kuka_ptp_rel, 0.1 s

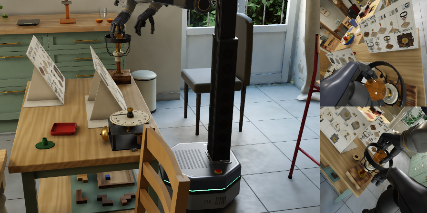R joints 30 103 -93 134 59 -76 91, 341 -39 1061, 0 0 -100, 94 35 0, 64, tips 15 7 125, 24 86 125, 6 86 125, -10 40 66, -22 39 59. L joints 7 100 -101 88 70 -101 123, 502 38 1055, 0 0 -100, -72 -70 0, 47, tips 16 -13 124, 24 -74 125, 6 -75 125, -10 -43 56, -22 -42 51. Torso joints 642. Base. Camera 577 2427 1576, -12 -92 -36, -99 13 1

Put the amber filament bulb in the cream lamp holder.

R: GRIP(64.3)
L: PTP_REL {A1 1.91, A2 0.06, A3 -0.05, A4 2.56, A5 -1.83, A6 2.93, A7 -3.84}
L: GRIP(31.6)
